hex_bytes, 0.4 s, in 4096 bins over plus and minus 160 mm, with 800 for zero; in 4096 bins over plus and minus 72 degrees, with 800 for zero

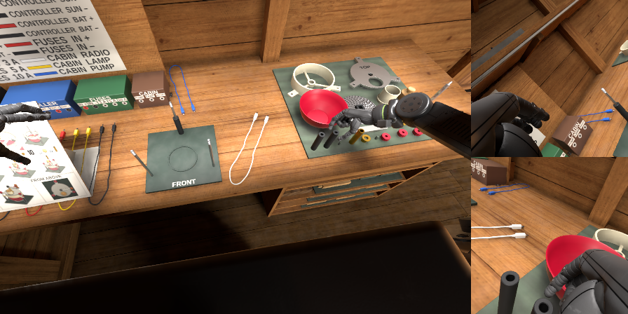R 325 534 400, -37 91 -18, -44 0 90, 21, tips 13 16 104, 13 63 106, 5 37 62, -8 34 56, -18 33 50. L -411 343 242, 16 91 39, -33 42 -84, 81, tips 13 10 103, 18 -89 104, 3 -90 105, -11 -90 102, -24 -88 86. Base. Camera 1444, 0 87 50, 100 0 0

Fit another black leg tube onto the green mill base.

7ED801822800800800BE7800800800800800800800800800800800800800800800800800800800800800000800800800800800800800800800800800800800800800800800800
